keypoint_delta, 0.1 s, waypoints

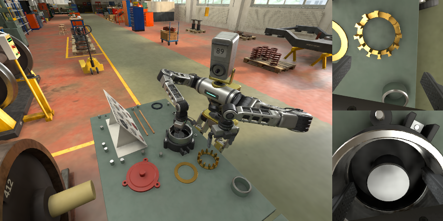R 94 690 722, 1 100 0, -43 0 -90, 103. L 285 609 560, 0 100 0, 98 0 17, 110. Base. Camera 774, 0 58 82, 100 0 0

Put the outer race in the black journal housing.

R495499504504500505495500494 L500499499499501503499501503 B500500500
